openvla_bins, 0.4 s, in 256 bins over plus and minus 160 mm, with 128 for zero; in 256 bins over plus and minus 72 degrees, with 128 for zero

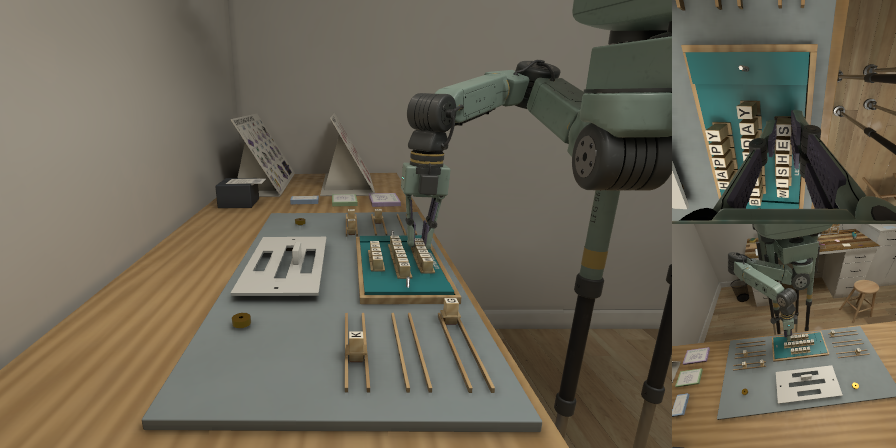R 169 27 852, -4 95 30, 100 4 -1, 17. Base. Camera 340, -2 -95 -30

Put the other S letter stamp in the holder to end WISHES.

128 128 128 128 128 128 60 128 128 128
